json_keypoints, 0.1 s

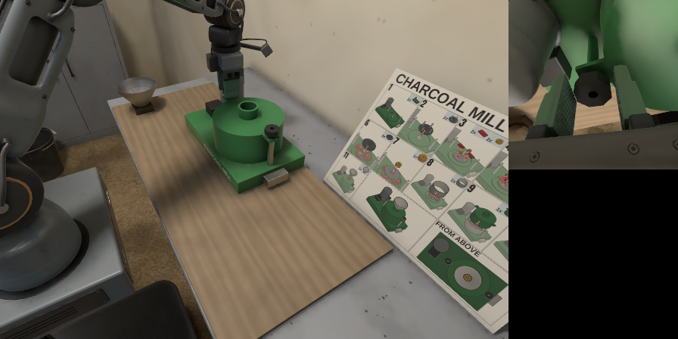R 540 227 164, 0 0 -100, -14 -99 0, 40. Base. Camera 243 -420 521, 37 64 -67, 87 -50 1
{"arm": {"points": [540.4, 227.2, 283.7, 544.4, 256.7, 163.7, 536.3, 197.6, 163.7]}, "base": [0.0, 0.0, 0.000]}

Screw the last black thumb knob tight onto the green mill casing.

{"arm": {"points": [541.1, 226.7, 283.7, 542.4, 236.5, 163.7, 539.7, 216.7, 163.7]}, "base": [0.1, 0.0, 0.000]}
